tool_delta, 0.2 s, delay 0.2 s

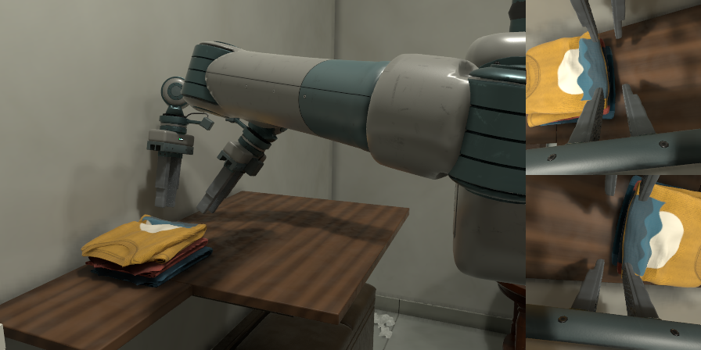R -234 302 1139, -12 97 -19, -38 -22 -90, 30. L -129 302 1093, -59 81 5, 38 22 90, 29. Base. Camera 403, 0 21 98, 100 1 0

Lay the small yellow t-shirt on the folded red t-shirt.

R501508451508500501511 L518492459491499496511 B500500500
